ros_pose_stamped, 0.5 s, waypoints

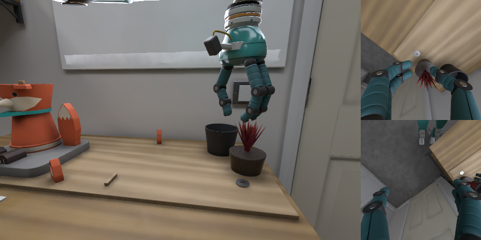R 419 -135 406, 0 0 -100, 0 100 0, 126, tips 0 -75 146, 12 74 147, -12 74 147. L 486 224 168, 5 -1 -100, 22 97 1, 36, tips 0 27 146, 12 -26 147, -12 -25 147. Base. Head 46 13. Camera 173 67 225, 68 70 -22, 72 -70 0
right_pose: {position: {x: 0.4185, y: -0.1352, z: 0.4059}, orientation: {x: 0.001, y: 1.000, z: -0.001, w: 0.000}}
right_gripper: {position: 0.1261}
right_thumb: {thumb_x: 0.0000, thumb_y: -0.0749, thumb_z: 0.1456}
right_index: {index_x: 0.0115, index_y: 0.0736, index_z: 0.1467}
right_middle: {middle_x: -0.0115, middle_y: 0.0736, middle_z: 0.1467}
left_pose: {position: {x: 0.4855, y: 0.2242, z: 0.1679}, orientation: {x: 0.113, y: 0.993, z: 0.000, w: 0.026}}
left_gripper: {position: 0.0359}
left_thumb: {thumb_x: 0.0000, thumb_y: 0.0275, thumb_z: 0.1456}
left_index: {index_x: 0.0115, index_y: -0.0256, index_z: 0.1467}
left_middle: {middle_x: -0.0115, middle_y: -0.0255, middle_z: 0.1467}
base: {forward: 0.0000, left: 0.0000, turn_left: 0.000}
head: {pan: 0.800, tilt: 0.226}

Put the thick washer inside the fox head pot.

right_pose: {position: {x: 0.4177, y: -0.1352, z: 0.4067}, orientation: {x: 0.000, y: 1.000, z: 0.000, w: 0.000}}
left_pose: {position: {x: 0.4957, y: 0.2060, z: 0.0899}, orientation: {x: 0.071, y: 0.997, z: -0.002, w: 0.030}}
left_gripper: {position: 0.0367}
left_thumb: {thumb_x: 0.0000, thumb_y: 0.0274, thumb_z: 0.1457}
left_index: {index_x: 0.0115, index_y: -0.0257, index_z: 0.1468}
left_middle: {middle_x: -0.0115, middle_y: -0.0258, middle_z: 0.1468}
base: {forward: 0.0001, left: 0.0000, turn_left: 0.000}
head: {pan: 0.798, tilt: 0.226}
